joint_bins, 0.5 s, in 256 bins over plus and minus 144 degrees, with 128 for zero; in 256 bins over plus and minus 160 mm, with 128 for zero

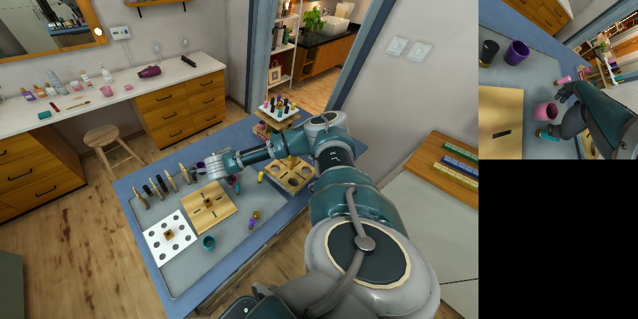R joints 69 58 -101 105 32 -84 99, 522 -321 81, -17 -19 -97, 76 -65 0, 55, tips 15 12 124, 24 81 125, 6 82 125, -10 41 66, -21 39 59. Torso joints 857. Base. Head -39 48. Camera 157 -55 716, 50 -42 -76, -63 -78 2

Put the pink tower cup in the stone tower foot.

126 126 128 125 126 130 129 119 128 131 128 127 126 128 128 127 128 128 128 128 128 128 128 128 128 128 128 128 128
